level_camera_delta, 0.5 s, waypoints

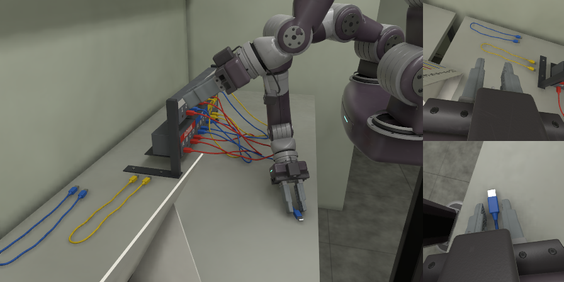R 222 544 757, 12 72 -69, -99 0 -16, 26. L -40 203 662, -84 54 9, 12 1 99, 28. Base. Camera 563, 0 41 91, 100 1 0

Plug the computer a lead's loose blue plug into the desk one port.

R501500496500500500474 L500500500 B500500500
